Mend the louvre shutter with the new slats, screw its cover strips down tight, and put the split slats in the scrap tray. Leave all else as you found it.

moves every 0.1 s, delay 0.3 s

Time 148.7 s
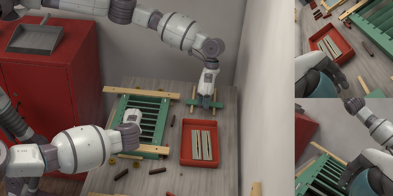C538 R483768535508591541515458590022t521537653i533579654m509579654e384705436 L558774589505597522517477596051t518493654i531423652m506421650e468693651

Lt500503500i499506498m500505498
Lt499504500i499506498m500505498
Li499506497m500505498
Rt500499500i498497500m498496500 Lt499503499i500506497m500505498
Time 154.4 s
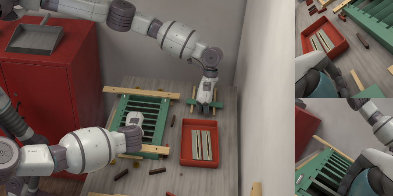C538 R484779544507591541514459590002t521533654i530556647m507555641e389711442 L558786590504597522518477596033t517502654i529450641m507447638e467699645

Li500504498m501503498
Lm501504497
hold
Li501504498m501505496
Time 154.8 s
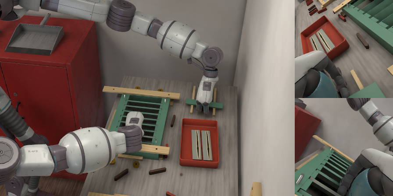C538 R484779544507591541514459590002t521533654i530556647m507555641e389711442 L558786590504597522518477596031t517498654i530448642m507447639e467699645

hold
hold
R500500497 L500500500
R500499496501500500500 L500498500
R499496494502500500500 L500496500
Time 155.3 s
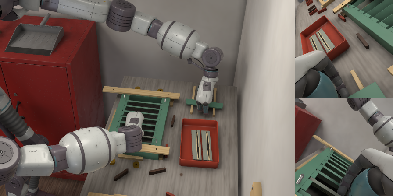C538 R484779544507591541514459590002t521533654i530556647m507555641e389711442 L558786590504597522518477596030t518499654i529448642m507448639e467699645

R499494492503501500500 L500494499
R499493491503501500500 L500493499
R499492490503500499500 L500492499
R498490489 L500491500
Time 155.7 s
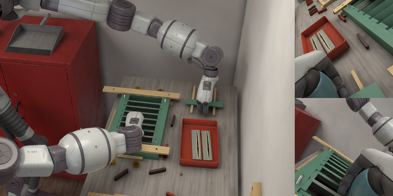C538 R484778543507590542515457589002t521533654i530556647m507555641e388712441 L558785590504597522518477596030t518498654i528448642m507448638e467698646

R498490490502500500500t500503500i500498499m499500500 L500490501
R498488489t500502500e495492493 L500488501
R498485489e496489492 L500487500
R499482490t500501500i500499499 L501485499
